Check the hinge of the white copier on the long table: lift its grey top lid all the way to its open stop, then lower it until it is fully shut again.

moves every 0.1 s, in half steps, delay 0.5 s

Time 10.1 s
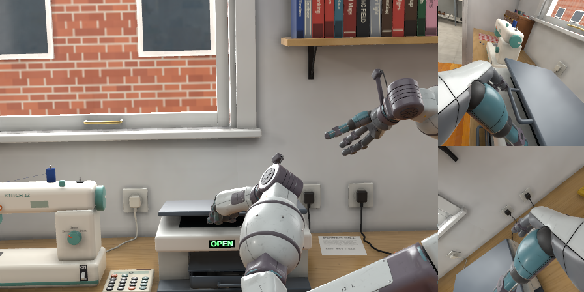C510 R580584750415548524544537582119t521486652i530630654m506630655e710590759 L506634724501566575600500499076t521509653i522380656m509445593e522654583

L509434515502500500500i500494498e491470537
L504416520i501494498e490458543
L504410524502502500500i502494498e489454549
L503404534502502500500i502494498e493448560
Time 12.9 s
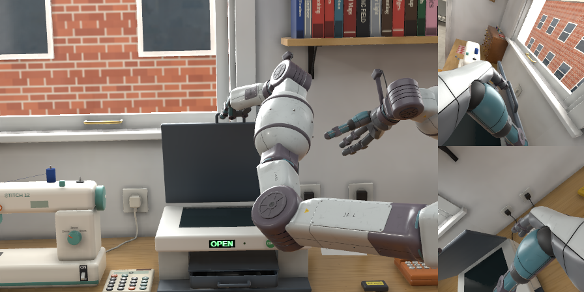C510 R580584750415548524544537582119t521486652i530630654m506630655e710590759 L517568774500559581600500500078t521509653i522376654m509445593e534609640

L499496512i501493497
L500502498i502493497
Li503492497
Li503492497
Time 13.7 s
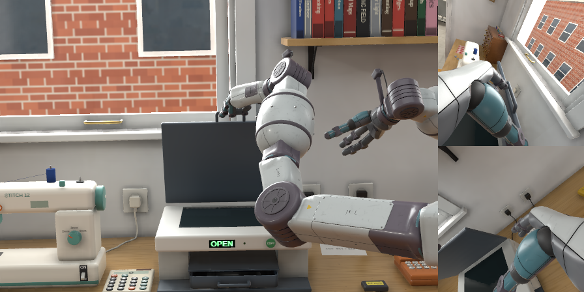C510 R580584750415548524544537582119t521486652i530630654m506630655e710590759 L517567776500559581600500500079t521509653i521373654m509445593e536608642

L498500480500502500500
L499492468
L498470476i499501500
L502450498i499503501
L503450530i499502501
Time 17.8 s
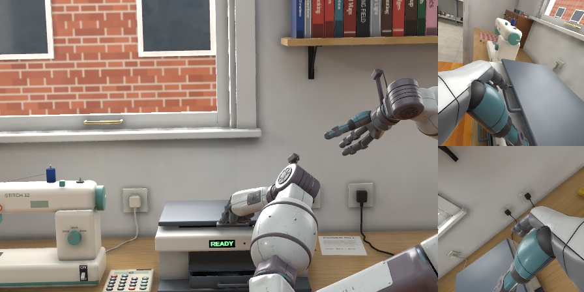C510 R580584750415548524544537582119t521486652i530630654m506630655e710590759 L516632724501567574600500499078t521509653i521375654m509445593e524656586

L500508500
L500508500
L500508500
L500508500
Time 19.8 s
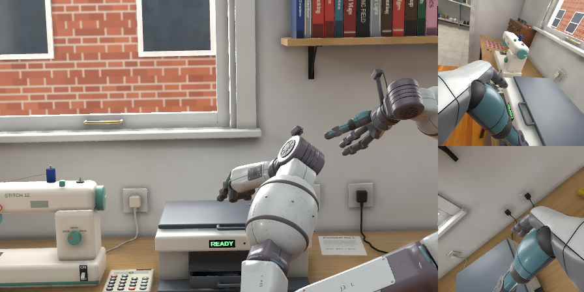C510 R580584750415548524544537582119t521486652i530630654m506630655e710590759 L516610700500566575600500499085t521514652i522370653m509445593e517647574

hold
hold
hold
hold
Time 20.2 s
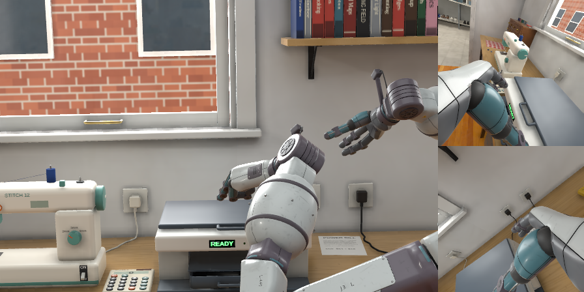C510 R580585750415548524544537582119t521486652i530630654m506630655e710590759 L516610700501567575600500499085t521514652i522370653m509445593e517647574

hold
hold
hold
hold
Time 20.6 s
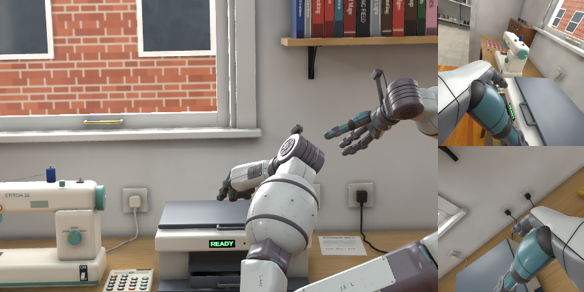C510 R580585750415548524544537582119t521486652i530630654m506630655e710590759 L516610700501567574600500499085t521514652i522370653m509445593e517647574

hold
hold
hold
hold
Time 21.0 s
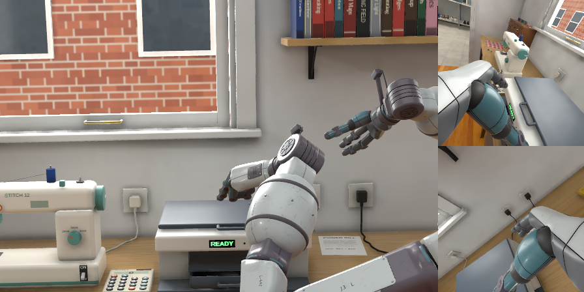C510 R580584750415548524544537582119t521486652i530630654m506630655e710590759 L516610700501567574600500499085t521514652i522370653m509445593e517647574

done
